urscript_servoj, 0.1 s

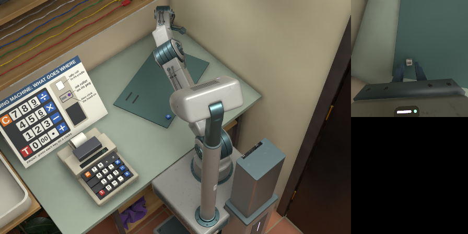R joints 11 66 -32 53 31 68 -76, 685 -281 49, 0 0 -100, -62 79 0, 28. Torso joints 538. Base. Camera -530 623 1674, 45 -35 -82, -65 -76 -3
servoj([0.1942, 1.1474, -0.5538, 0.9313, 0.5456, 1.1873, -1.3345])
rq_move(191)
set_torso([0.538])
set_base([0.000, 0.000, 0.0000])

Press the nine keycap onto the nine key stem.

servoj([0.1940, 1.1508, -0.5523, 0.9332, 0.5463, 1.1812, -1.3353])
set_base([0.000, 0.000, 0.0005])
